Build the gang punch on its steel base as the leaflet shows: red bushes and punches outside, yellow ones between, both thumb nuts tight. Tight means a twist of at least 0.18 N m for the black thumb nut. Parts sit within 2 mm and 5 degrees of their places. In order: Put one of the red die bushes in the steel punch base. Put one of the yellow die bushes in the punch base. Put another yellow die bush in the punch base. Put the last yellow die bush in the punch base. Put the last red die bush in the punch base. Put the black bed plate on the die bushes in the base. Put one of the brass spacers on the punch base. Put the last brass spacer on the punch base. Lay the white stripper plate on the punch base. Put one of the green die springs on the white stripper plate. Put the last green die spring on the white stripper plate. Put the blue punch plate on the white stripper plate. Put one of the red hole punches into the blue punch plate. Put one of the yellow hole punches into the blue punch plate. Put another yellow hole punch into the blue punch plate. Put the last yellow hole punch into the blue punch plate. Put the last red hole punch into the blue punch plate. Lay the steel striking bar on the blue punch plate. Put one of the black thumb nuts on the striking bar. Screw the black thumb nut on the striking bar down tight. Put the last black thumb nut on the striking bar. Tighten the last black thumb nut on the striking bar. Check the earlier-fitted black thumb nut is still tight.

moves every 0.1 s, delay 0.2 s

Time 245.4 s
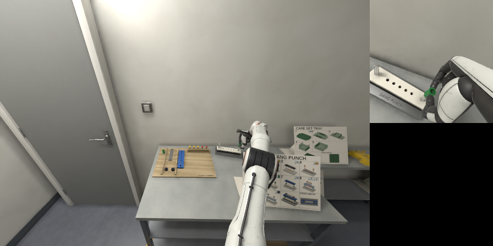C528 R618663460492600503524499597006t524546654i526584656m509563592r485560582l469559574e568586336

R499500498
hold
hold
hold
R499504499
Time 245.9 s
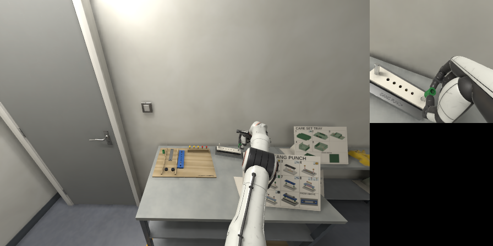C528 R617664461492600503524499597006t524546654i526584656m509563592r485560582l469559574e568586336

R499510499
R499513499
R499512499501500500500
R499511499
R500511499
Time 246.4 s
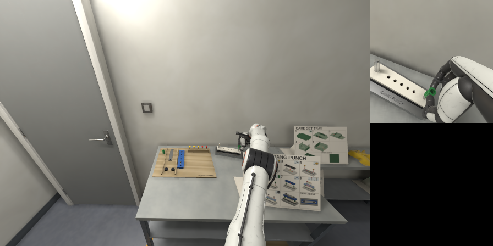C528 R617669461492600503524499597006t524546654i526584656m509563592r485560582l469559574e568587337

R500508499
R499504499
R499500498
hold
hold
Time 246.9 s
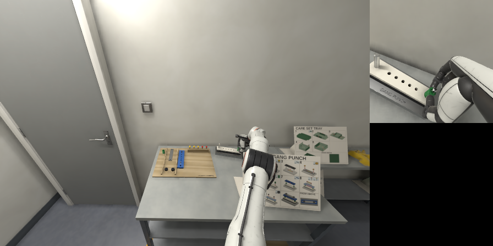C528 R617674461492600504524498597006t524546654i526584656m509563592r485560582l469559574e569588337

hold
Rt501502500i500498500
Rt500501500i500499500
Rt500499500i500501500
Rt500498499i500502499
Rt500497499i500502499
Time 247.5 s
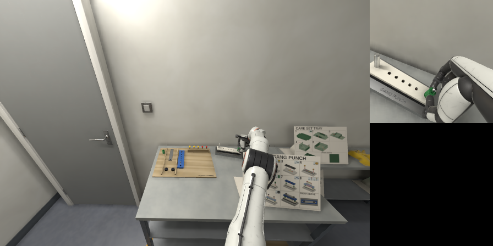C528 R617674461492600504524498597007t524546655i525585657m509563592r485560582l469559574e569588337

Rt500497500i500503500
Rt500494500i499507500m500499505r500498503l500499502
Rt500496500m500500508r501496505l499500504
Rt500498500i499504500m500500509r500498509l501498507
Rm500500507l501499504
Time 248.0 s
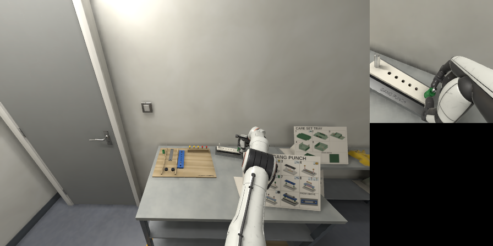C528 R617674461492600504524498597016t524540654i525592656m509562595r486558584l469558576e569588337

Rm500500505r500501505l501500502
Rl500500502
Rr500500502
hold
Rl501499501
Rl501499501
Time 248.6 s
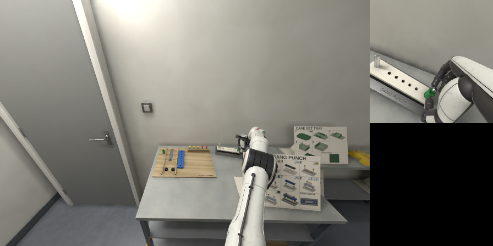C528 R617674461492600504524498597018t524539654i524594656m509562605r486557594l469557583e569588337

Rl501499501
R499496499l501499501
R499491499
R495483499m500500501
R487476499
R474476499
R459484500
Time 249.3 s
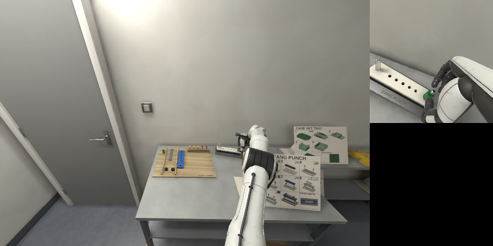C528 R616669461491600504524498597018t524539654i524594656m509562605r486557594l470555584e568586336

R448491500499499500500
R446494500
R446495500
R447496500
R446497500499499500500
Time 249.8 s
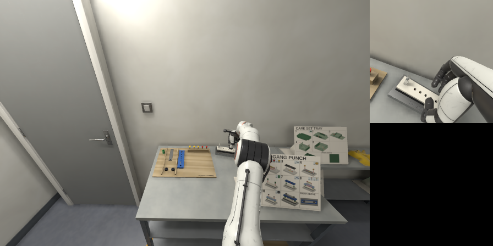C528 R592662461492600504524498597018t524539654i524594656m509562605r486557594l470555584e557574333

R447497500
R446498501500499500500
R447498501500499500500
R447498500
R447498500499499500500
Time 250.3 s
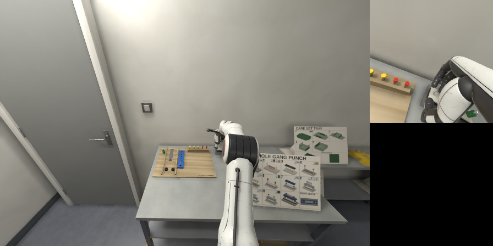C528 R563662462492600504523498597018t524539654i524594656m509562605r486557594l470555584e544566331

R447498500
R448500500
R447500500
R447499501500499500500
R447498501
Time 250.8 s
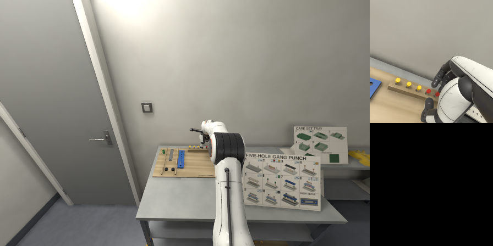C528 R533662463492600503522499598018t524539654i524594656m509562605r486557594l470555584e533563330

R448499500500499501500
R447500500500499501500
R447501501
R447500501500499500500
R448500500
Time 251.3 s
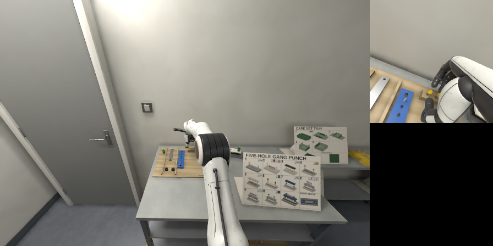C528 R504662464492600502521499598018t524539654i524594656m509562605r486557594l470555584e522565331

R448501500
R449501501500499500500
R447502501
R447504500
R453510500500499501500
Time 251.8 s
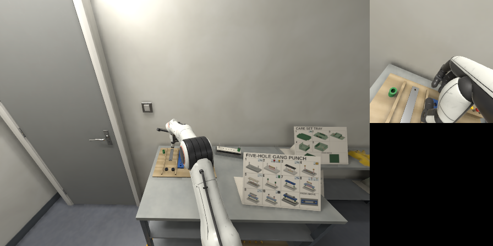C528 R475662465493600502519500598018t524539654i524594656m509562605r486557594l470555584e510571334

R460519500
R474525500
R489526500
R499518500
R502508499
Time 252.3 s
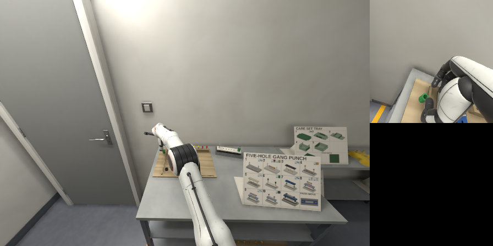C528 R454672465492600501519500598018t524539654i524594656m509562605r486557594l470555584e499582338

hold
hold
hold
hold
R503500500
R504500500
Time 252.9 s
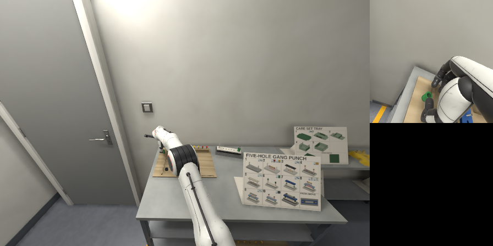C528 R454676465492600502518500598018t524539654i524594656m509562605r486557594l470555584e498584339

hold
R501498499
hold
hold
R501503499
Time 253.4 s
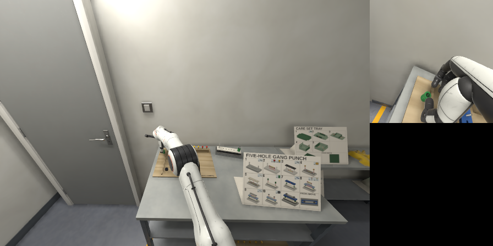C528 R455676465492600502518500598018t524539654i524594656m509562605r486557594l470555584e498584339

R501508499
R501511499
R501510500
R501508499
R501506499
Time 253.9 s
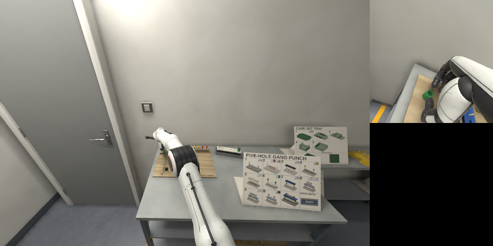C528 R455680465492600501518500598018t524539654i524594656m509562605r486557594l470555584e498585339

R500504499
R500503499
R501502499
hold
hold
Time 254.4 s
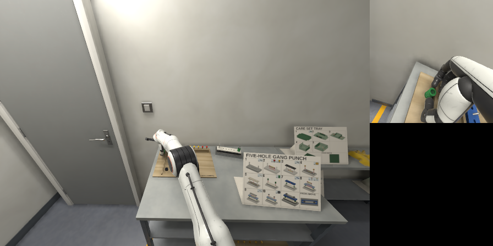C528 R454683465492600502518500598018t524539654i524594656m509562605r486557594l470555584e498586340

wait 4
R500499499
hold
hold
Rt500501500i500499500
Rt500505500i500495500
Ri501495500
Ri501495500
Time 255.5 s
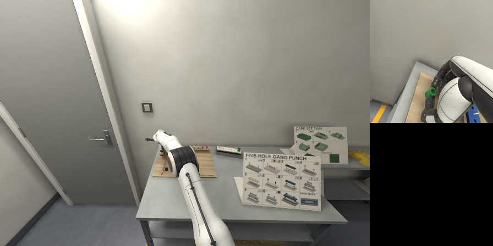C528 R454684465492600502518500598018t524539654i524594656m509562605r486557594l470555584e498587340

Ri501495500
Rt500502500i500495500
Rt500502500i500495500
Rt500503501i500499500
Rt500500499i500498499m499500499r500500499
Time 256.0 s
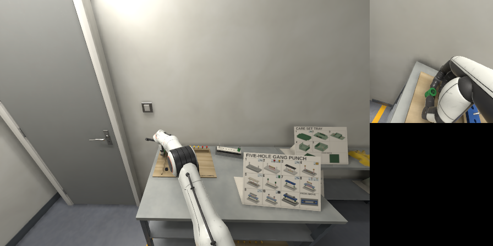C528 R454684465492600502518500598008t524544654i525586657m509562605r486557594l470555584e498587340

Rt501502499i501497498m500500495r500500496l500501497
Rl501500496
Rt500504499i500496499m500500495r500500496l501501496
Ri500496499m500500496r500500496l501501496
Rm500500496r500500496
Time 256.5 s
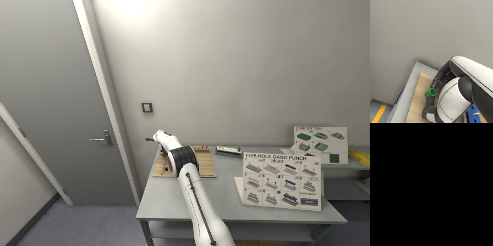C528 R454684465492600502518500598007t525545654i526584656m509562601r486557591l470556581e498587340

Rt500504499m500500496r500501496l500501497
Rm500500496r500501496l500501497
R501496500m500501496l500501497
R501494500r499502498
R502488499
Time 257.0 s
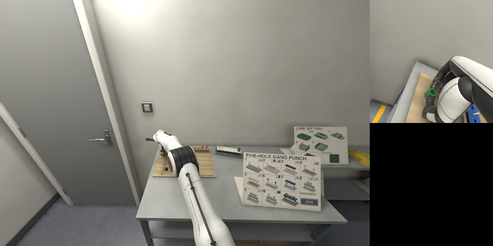C528 R454684465492600502518500598006t525545655i525584657m509562594r486557584l470558576e498587340

R503481499
R513473500r500502499
R526468501
R539470501500501500500
R547476501
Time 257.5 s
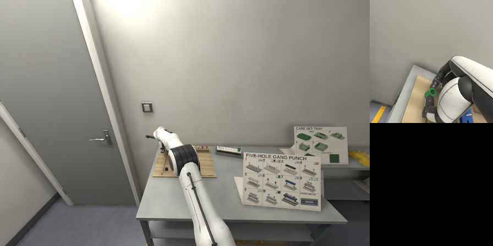C528 R457676465492600502519500598007t525545655i525584657m509563592r486559582l469558574e500583339

R552483501
R552486501
R553488501500501500500
R553489502
R554491501
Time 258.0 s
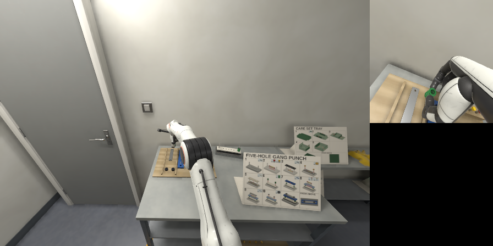C528 R482664466492600502519499598007t525546655i525584657m509563592r486560582l469558574e511572335

R553492501500501499500
R554492501
R553492502500501500500
R553493502500501500500
R554493502
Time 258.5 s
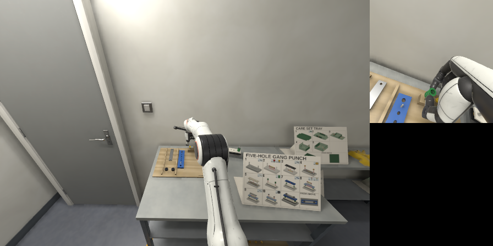C528 R511660468492600503521499598007t525546655i525584657m509563592r486560582l469558574e523567333

R553493501500501500500
R554493501
R553495501501501499500
R552496501
R553496501500501500500
